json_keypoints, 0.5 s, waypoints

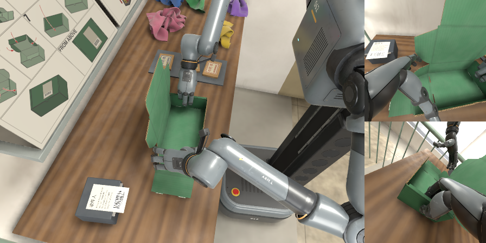R 453 -38 55, 0 1 -100, 7 100 1, 4, tips 17 36 123, 24 56 123, 6 57 123, -14 43 57. L 458 223 109, -13 -63 -77, -97 -7 23, 96, tips 17 36 107, 32 -130 106, 6 -131 107, -20 -130 104. Base. Camera 425 581 808, 5 -56 -83, -99 -11 2
{"right": {"points": [453.1, -40.0, 174.5, 452.5, -50.2, 54.4, 454.2, -26.5, 54.7], "thumb": [17.0, 36.3, 122.6], "index": [24.4, 56.4, 122.9], "middle": [5.6, 56.8, 123.0], "ring": [-13.6, 43.0, 56.9]}, "left": {"points": [474.1, 298.1, 201.3, 401.7, 218.9, 122.2, 514.4, 227.0, 96.0], "thumb": [17.3, 35.9, 106.9], "index": [31.8, -130.0, 106.0], "middle": [5.6, -131.3, 107.2], "ring": [-20.5, -130.3, 104.1]}, "base": [0.0, 0.0, 0.000]}

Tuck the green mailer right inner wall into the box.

{"right": {"points": [455.5, -110.0, 174.5, 454.6, -118.5, 54.4, 456.1, -98.6, 54.6], "thumb": [20.3, 61.9, 111.0], "index": [23.4, 46.8, 118.9], "middle": [5.6, 45.3, 117.3], "ring": [-13.4, 42.5, 57.7]}, "left": {"points": [471.1, 293.7, 220.1, 398.6, 223.9, 132.7, 513.0, 225.6, 113.5], "thumb": [17.3, 36.4, 106.5], "index": [31.7, -130.1, 105.9], "middle": [5.6, -130.9, 107.4], "ring": [-20.5, -131.3, 104.0]}}
